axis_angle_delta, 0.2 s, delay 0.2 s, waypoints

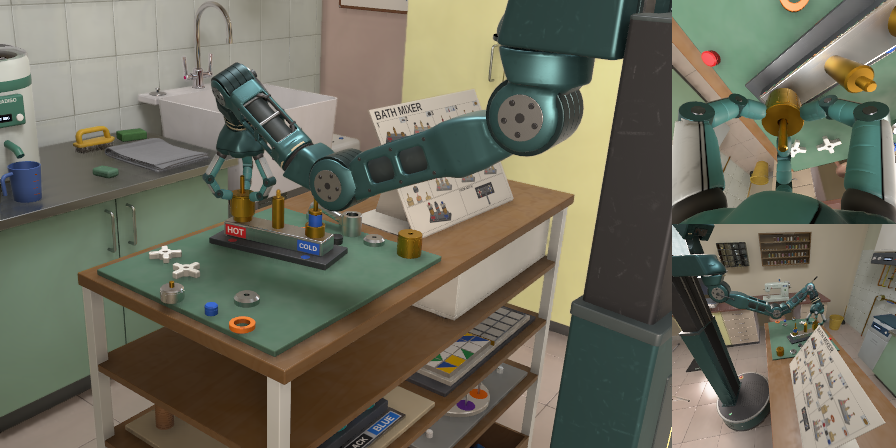R 658 42 100, 1 0 -100, -66 76 0, 40, tips 0 -30 137, 25 14 136, -24 14 135. Base. Camera -417 900 568, 65 -68 -35, -71 -70 4

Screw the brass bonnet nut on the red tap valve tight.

position: 0.0 -0.1 -0.1; rotation: 0.00 0.00 -1.00 33.7; gripper: 2.6; thumb: 0.0 1.5 -0.8; index: -1.9 -1.1 -1.3; middle: 1.9 -1.1 -1.3
base: 0.0 0.0 0.0
